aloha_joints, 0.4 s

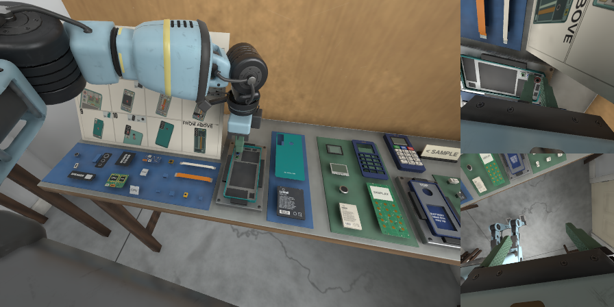R joints 63 131 -5 124 136 -93 22, 286 -408 286, 0 0 -100, 0 -100 0, 110. L joints 133 21 -107 86 -79 78 -22, 559 93 35, -1 1 -100, 99 10 -1, 15. Torso joints 322. Base. Head 16 50. Camera 215 21 415, 62 18 -77, 28 -96 0
[2.326, 0.368, -1.867, 1.506, -1.378, 1.367, -0.377, 0.13, 1.094, 2.290, -0.079, 2.160, 2.380, -1.625, 0.385, 1.00, 0.322, 0.000, 0.000, 0.000, 0.279, 0.872]

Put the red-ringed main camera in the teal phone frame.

[2.322, 0.368, -1.869, 1.504, -1.381, 1.364, -0.378, 0.18, 1.094, 2.290, -0.078, 2.160, 2.380, -1.625, 0.385, 1.00, 0.322, 0.000, 0.000, 0.000, 0.278, 0.872]
